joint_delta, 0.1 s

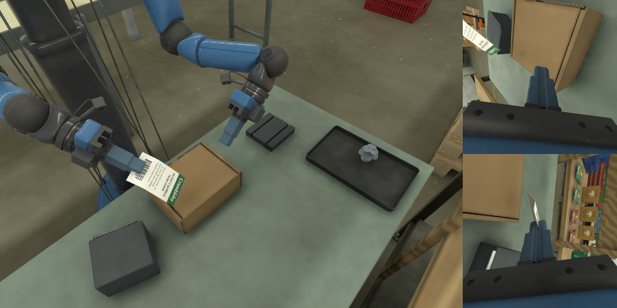R joints -4 -22 129 28 -53 59, 458 -105 1022, 75 43 -50, 44 24 87, 0. L joints 9 12 90 49 -105 3, 502 115 963, -1 -74 -67, 1 67 -74, 0. Torso joints 765. Base. Camera 845 -214 1476, -45 45 -77, 73 69 -2

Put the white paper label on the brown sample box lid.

R528534472600431386501 L500500499500500500501 B500500500
